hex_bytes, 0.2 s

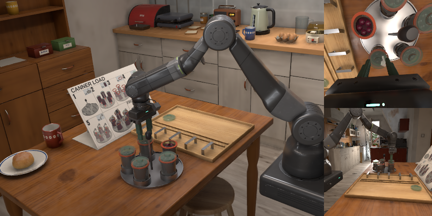R -119 661 1257, 1 100 0, -65 0 -76, 44. Base. Camera 1536, -3 40 92, 100 8 0

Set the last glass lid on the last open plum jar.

7876EF7368008008009A4800800800
